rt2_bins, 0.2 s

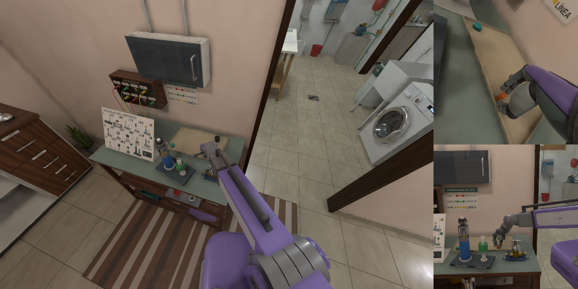R 647 306 35, 0 0 -100, 92 40 0, 24, tips 15 28 122, 24 67 123, 6 67 123, -9 31 78, -18 32 70. Base. Head 4 49. Camera 34 177 863, 65 4 -76, 7 -100 0

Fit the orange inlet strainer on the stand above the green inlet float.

0 128 128 128 128 128 128 211 128 130 128 128 126 128 128 126 128 128 128 128 128 128 128 128 128 128 128 128
